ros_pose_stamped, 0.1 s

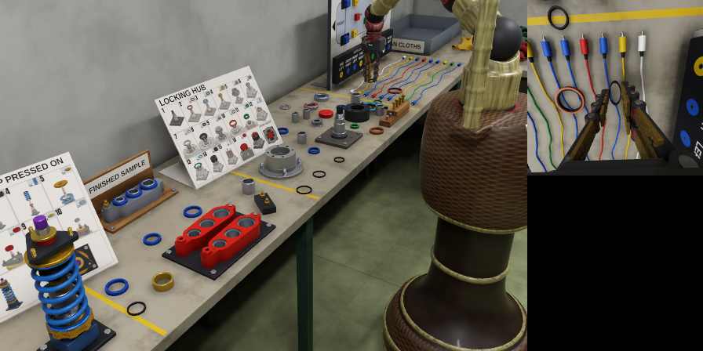R 756 -349 58, -1 1 -100, 97 25 0, 21. Base. Camera -675 1423 799, 69 -54 -48, -64 -77 -5
pose: {position: {x: 0.7557, y: -0.3494, z: 0.0584}, orientation: {x: -0.613, y: -0.790, z: -0.001, w: 0.005}}
gripper: {position: 0.0212}
base: {forward: 0.0000, left: 0.0000, turn_left: 0.000}

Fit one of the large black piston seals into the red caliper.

pose: {position: {x: 0.7561, y: -0.3494, z: 0.0667}, orientation: {x: -0.613, y: -0.790, z: -0.001, w: 0.005}}
gripper: {position: 0.0175}
base: {forward: 0.0001, left: 0.0000, turn_left: 0.000}
